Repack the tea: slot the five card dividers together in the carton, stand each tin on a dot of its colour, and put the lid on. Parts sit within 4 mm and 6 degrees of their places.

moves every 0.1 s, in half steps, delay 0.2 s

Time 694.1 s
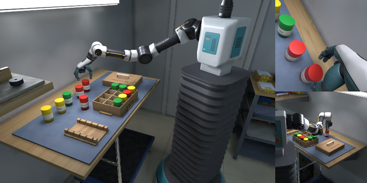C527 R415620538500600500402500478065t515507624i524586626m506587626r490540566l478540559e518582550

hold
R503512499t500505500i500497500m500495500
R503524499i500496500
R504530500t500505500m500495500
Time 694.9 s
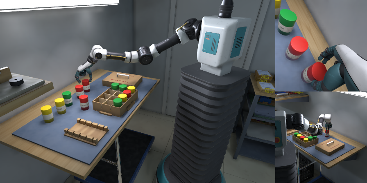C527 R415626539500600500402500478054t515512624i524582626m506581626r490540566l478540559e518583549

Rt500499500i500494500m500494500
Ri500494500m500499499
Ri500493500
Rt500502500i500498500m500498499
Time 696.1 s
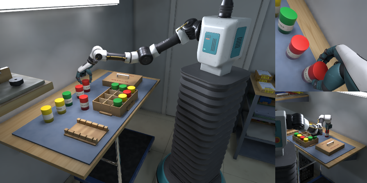C527 R415627538500600500402500478043t515514624i524572625m506573625r490541562l479540556e518584549

Rt502519497r500501497l500500498
hold
R507484499r500501498l500501498
R513462497
R530448486
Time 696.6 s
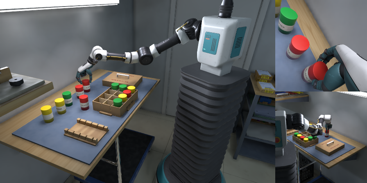C527 R415627538500600500402500478043t515514624i524572625m506572625r490541558l479540553e519584549

R556446470r500501499l500501498
R578452457
R590452451
R591454450
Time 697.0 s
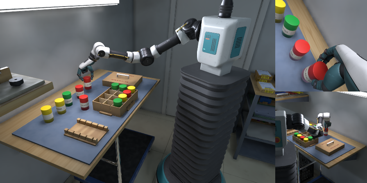C527 R420619535499600500402499478043t515514624i524572625m506572625r490542557l478541552e522588553

R592454448499498497500
R591456445
R590454447
R590456447500498500500
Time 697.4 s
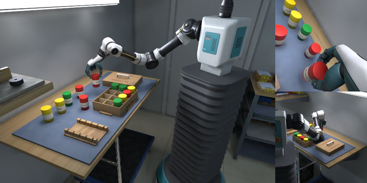C527 R438610525499600500402499478043t515514624i524572625m506572625r490542556l478542551e529596559

R592456448
R592466446
R593482444
R590500447
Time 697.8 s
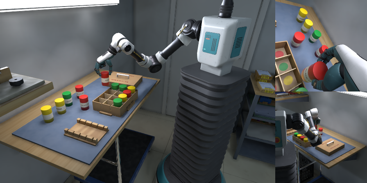C527 R456602515499600500403499477043t515514624i524572625m506572625r490542556l478542551e534601555

R575508455501498498500
R552510468
R526504484
hold
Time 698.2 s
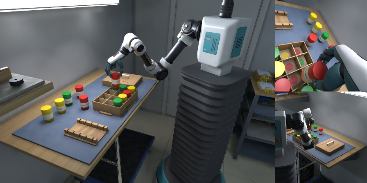C527 R473601505499600500403499477043t515514624i524572625m506572625r490542556l478542551e544610540

hold
hold
R504496497
hold
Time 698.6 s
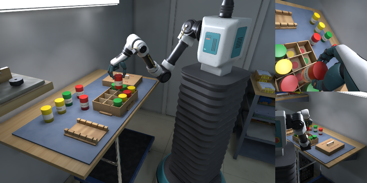C527 R476602503500600500403500476043t515514624i524572625m506572625r490542556l478542551e547611537

R505496496
R503498495
hold
hold
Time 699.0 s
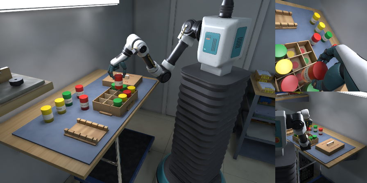C527 R476602503500600500403500476043t515514624i524572625m506572625r490542556l478542551e547611536

hold
R503514499
R501534498502500501500
R501544498504500502500
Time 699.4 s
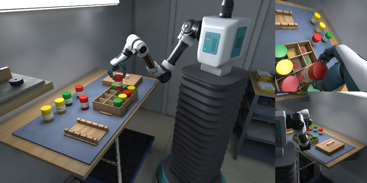C527 R476602503500600500403500476043t515514624i524572625m506572625r490542556l478542551e547611536

R500540500
R503540499502500501500
R503540499
R503548499
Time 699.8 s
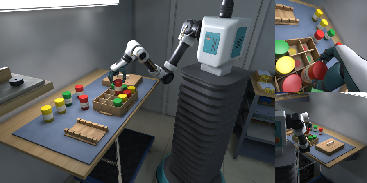C527 R475611503499600502403499476043t515514624i524572625m506572625r490542556l478542551e552614537

R503554499
R503550499
R503538499
R503518499
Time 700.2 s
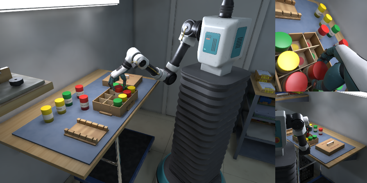C527 R475622503499600502403500476043t515514624i524572625m506572625r490542556l478542551e557616540

hold
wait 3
R500498500
hold
hold
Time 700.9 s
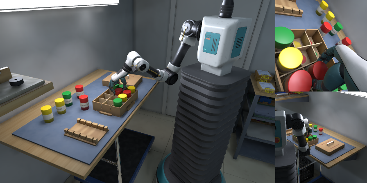C527 R475626503499600502403499476043t515514624i524572625m506572625r490542556l478542551e560618541

hold
R502500501t501510499i499496499m500495498
Rt499500500i500499500m500499500
Rt500498500i500502500m500502500
Rt500496500i500504500m500504500
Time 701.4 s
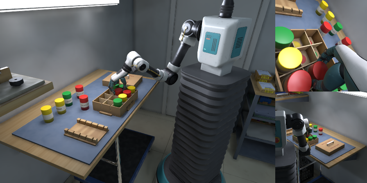C527 R475626503499600502403499476044t516514624i524572625m506572625r490542556l478542551e560617542

R501496498t500491500i500514500m500514500r500499502l500499501
R501488498t500487500i500517500m500517500r500499504l501497503
R502468496t500494500i500512500m500512500l500499504
R504450493500496500500r500499507l500499503
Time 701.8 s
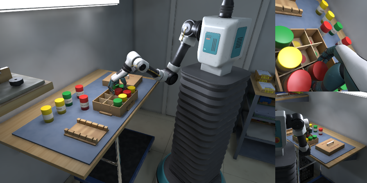C527 R475626503499600502403499476060t516507624i524581626m506581625r490542557l478541551e560618542

R504448479500484500500r500499505l501499506
R505462464500470500500r500499505
R506478454500462500500t499501500
R505486451498462499500
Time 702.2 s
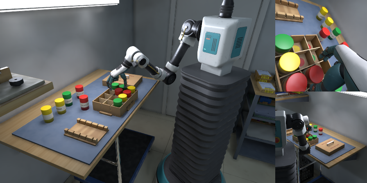C527 R475618501499600502405499469072t516503624i524590625m506590625r490540564l479539557e556616539

R505492451498462499500
R505496451498460499500
R506498449498460499500
R506496449498462499500
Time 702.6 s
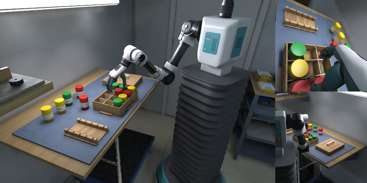C527 R476616491499600501417500445071t515503624i524590625m506590625r490540566l479539559e553614535

R506496449500462500500
R505496451500462500500
R506496449498460499500
R505496451498460499500
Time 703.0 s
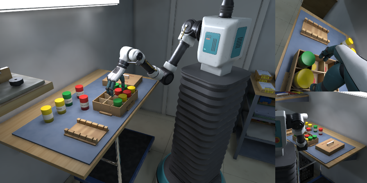C527 R476616481499600501435500424071t515503624i524590625m506590625r490540566l479539559e550612530

R507496452498462499500
R506496454498464499500
R506498458498468499500
R506496467500474500500
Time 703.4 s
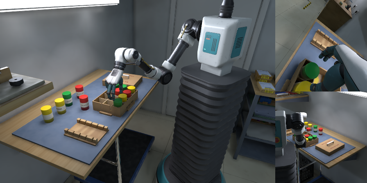C527 R477616471500600500458500409071t515503624i524590625m506590625r490540566l479539559e546609524

R505496482500486500500
R504496493
hold
hold
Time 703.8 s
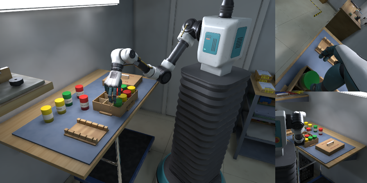C527 R477616465500600500472500404071t515503624i524590625m506590625r490540566l479539559e544605519

hold
hold
B503503496
B508508490
B513514482
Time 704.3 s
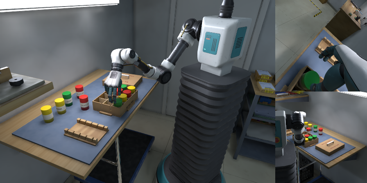C527 R477616465500600500472500404071t515503624i524590625m506590625r490540566l479539559e544605519

B519519474
B524524467
B529530461
B534534455
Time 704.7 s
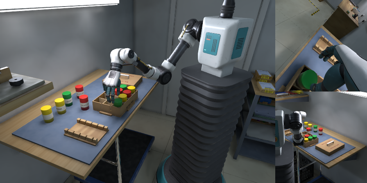C527 R475616465500600500467500406071t515503624i524590625m506590625r490540566l479539559e543605515

B538537449
B542540444
B545543441
B548546437
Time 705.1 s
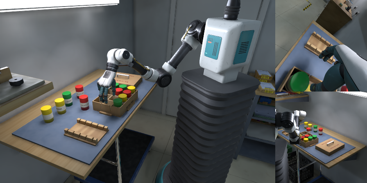C527 R466616465500600500455500411071t515503624i524590625m506590625r490540566l479539559e541605505

B550548434
B551549433
B552549432
B552549432
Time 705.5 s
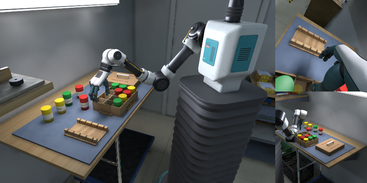C527 R455616466500600500439500421071t515503624i524590625m506590625r490540566l479539559e536605492

B552549432
B550547435
B548545438
B545543441
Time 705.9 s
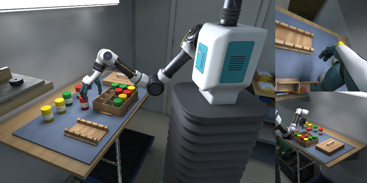C527 R443616470500600500424500435071t515503624i524590625m506590625r490540566l479539559e528605479

B542540444
B537536449
B533533455
B529529461
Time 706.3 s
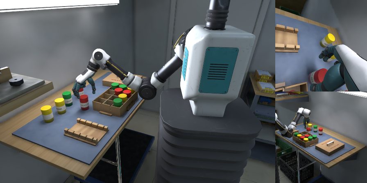C527 R433616475500600500414500450071t515503624i524590625m506590625r490540566l479539559e519605469

B524524468
B518519475
B512513483
B507507490
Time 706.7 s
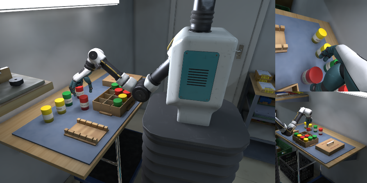C527 R427616480500600500408500460071t515503624i524590625m506590625r490540566l479539559e512606464

hold
hold
hold
hold
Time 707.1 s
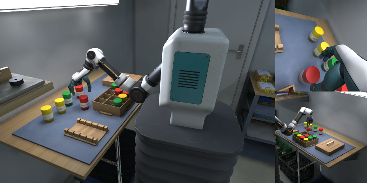C527 R426616481500600500407500464071t515503624i524590625m506590625r490540566l479539559e510606462

hold
hold
hold
hold
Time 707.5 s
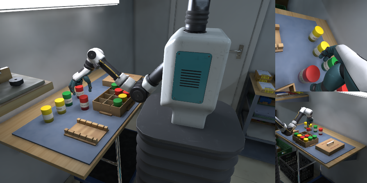C527 R426616482500600500407500464071t515503624i524590625m506590625r490540566l479539559e509605462

hold
R504510500t500505500i499495500m500495500
R504526500
R504536500t500505500i500495500m500495500
